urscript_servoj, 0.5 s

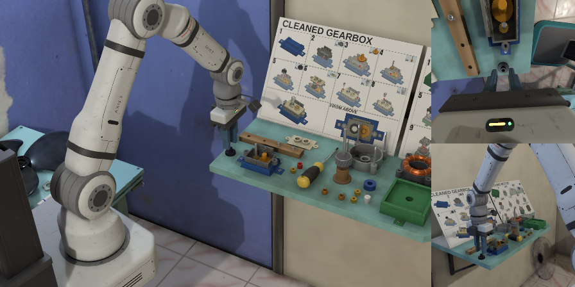R joints 0 27 113 0 40 80, 540 3 41, -1 0 -100, -98 -18 1, 26. Torso joints 464. Camera -559 -1036 1108, 58 58 -58, 68 -73 -5
servoj([-0.0054, 0.4706, 1.9732, 0.0017, 0.7046, 1.3952])
rq_move(196)
set_torso([0.464])

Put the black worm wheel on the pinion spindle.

servoj([-0.0052, 0.4878, 1.9814, 0.0045, 0.6777, 1.3927])
